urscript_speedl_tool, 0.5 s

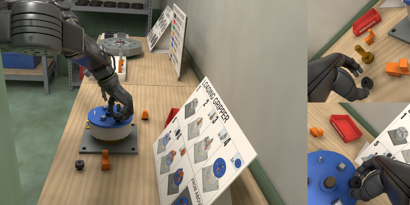R -84 467 870, -18 98 0, 98 18 4, 25, tips 13 20 105, 20 58 105, 5 58 106, -8 34 55, -18 33 49. L -139 541 1150, 1 100 -3, -100 1 -8, 33, tips 12 -17 104, 20 -63 105, 5 -62 105, -8 -33 56, -18 -33 50. Base. Camera 1447, 3 43 90, 100 -7 0

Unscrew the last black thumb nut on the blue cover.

speedl(in_tool([0.001, -0.001, 0.000, 0.01, -0.24, -1.34]), a=5) # right
rq_move(234) # right
set_thumb([0.003, 0.026, -0.010]) # right
set_index([-0.002, -0.008, -0.004]) # right
set_middle([-0.001, -0.010, -0.006]) # right
set_ring([0.000, 0.000, -0.007]) # right
set_little([0.002, 0.000, -0.007]) # right
speedl(in_tool([0.000, 0.000, 0.000, 0.00, 0.00, 0.00]), a=5) # left
rq_move(150) # left
set_thumb([0.000, 0.000, 0.000]) # left
set_index([0.000, 0.000, 0.000]) # left
set_middle([0.000, 0.000, 0.000]) # left
set_ring([0.000, 0.000, 0.000]) # left
set_little([0.000, 0.000, 0.000]) # left
set_base([0.000, 0.000, 0.000])
